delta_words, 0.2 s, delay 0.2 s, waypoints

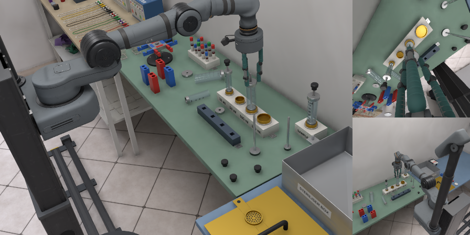R 172 871 1337, 2 100 1, 40 0 -91, 44. Base. Camera 1069, -8 60 79, 99 13 0

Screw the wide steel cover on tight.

R down 3 tipaway 0 close 9 B500500500
